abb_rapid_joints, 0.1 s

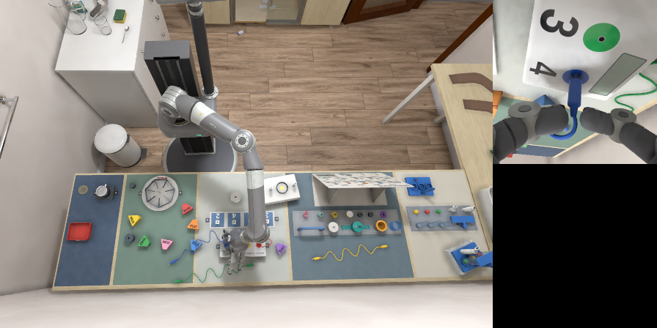R joints -60 87 -71 61 18 82 -28, 711 206 864, 15 -55 -82, 96 27 -1, 9, tips 0 -18 158, 30 124 157, 0 15 160, -30 124 157. Torso joints 790. Base. Camera 767 264 2279, -33 5 -94, 6 100 3
MoveAbsJ [-59.8,86.8,-71.3,61.5,18.4,82.2,-27.7], vmax, fine, tool0;
g_MoveTo 9.3;
Set_thumb [0.0,-18.0,158.3];
Set_index [30.3,124.4,156.9];
Set_middle [0.0,14.6,160.1];
Set_ring [-30.3,124.4,157.3];
Set_torso [789.6];
Set_base [0.0,0.0,0.0];

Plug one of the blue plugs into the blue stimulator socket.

g_MoveTo 1.0;
Set_thumb [0.0,-14.0,158.4];
Set_index [30.3,124.5,156.7];
Set_middle [0.0,9.6,160.1];
Set_ring [-30.3,123.6,157.4];
Set_base [0.2,0.0,0.0];
